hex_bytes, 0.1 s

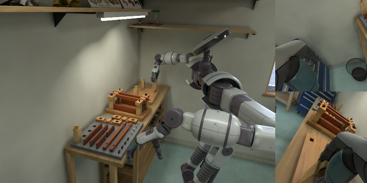R 214 736 2222, -2 100 0, -50 -1 -87, 35, tips 21 29 153, 29 85 155, 6 85 154. L 52 654 810, 0 100 0, 100 0 2, 119, tips 22 14 152, 30 -130 154, 6 -130 154. Base. Camera 920, 1 37 93, 100 -2 0

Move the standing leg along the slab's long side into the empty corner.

7EE77C8287FE7FD740D58800800800800800800800800800800800800800800800000800800800800800800800800800800800800
